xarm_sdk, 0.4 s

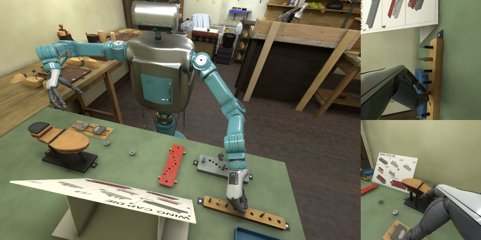R 492 -264 1045, -5 57 -82, 100 9 0, 96, tips 15 -12 123, 21 106 124, 4 106 125. L 683 521 892, 29 61 -74, -94 34 -9, 0, tips 15 -35 124, 16 -55 125, 7 -44 71. Base. Camera 953 332 1478, -73 -16 -66, -26 97 6
right.set_servo_cartesian([492.1, -264.4, 1044.7, -179.8, -35.0, 95.0])
right.set_gripper_position(850)
right.move_thumb(15.0, -12.0, 123.1)
right.move_index(21.2, 105.7, 124.2)
right.move_middle(4.1, 106.3, 125.3)
left.set_servo_cartesian([683.4, 521.3, 891.6, -172.7, 41.8, -105.0])
left.set_gripper_position(0)
left.move_thumb(15.2, -34.8, 123.7)
left.move_index(16.2, -55.4, 125.0)
left.move_middle(6.5, -43.6, 71.1)
base.move(0.0, 0.0, 0.0)

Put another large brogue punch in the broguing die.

right.move_index(21.2, 105.6, 124.3)
left.set_servo_cartesian([683.4, 521.2, 904.7, -172.7, 41.8, -105.0])
left.move_thumb(16.0, -43.9, 121.2)
left.move_index(18.1, -46.6, 122.5)
left.move_middle(6.6, -43.6, 67.4)
